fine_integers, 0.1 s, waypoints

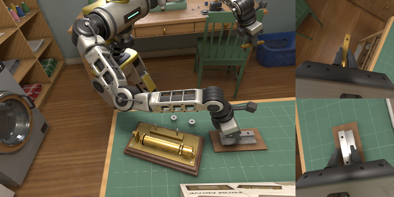R 648 -161 835, 42 29 -86, 56 -83 0, 35. L 574 273 959, 32 36 -87, 74 -67 0, 15. Base. Camera 648 -627 1413, -46 55 -70, 82 56 -10
64824,-16051,83491,-27617,-8443,-7562,3456,57404,27340,95920,-26104,-11642,-6746,1507,0,0,0

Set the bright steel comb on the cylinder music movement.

64966,-15875,83161,-27708,-8273,-7585,3456,57440,27274,95924,-26250,-11571,-6588,717,-2,-1,1
